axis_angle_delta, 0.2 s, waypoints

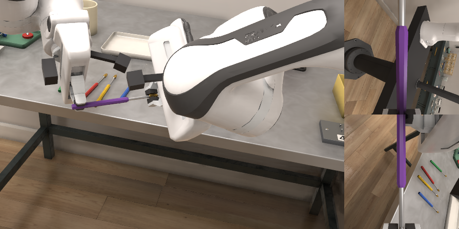R 550 -53 130, 20 69 -69, 60 48 65, 7. L 472 57 135, -63 -51 -58, -45 -36 81, 8. Camera -57 -245 516, 81 20 -56, 29 -95 8

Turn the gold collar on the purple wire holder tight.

right position: 0.0 0.0 -0.1; rotation: -0.64 0.77 0.00 7.5; gripper: 0.0
left position: -0.1 -0.1 0.1; rotation: 0.64 -0.77 0.00 8.0; gripper: 0.0
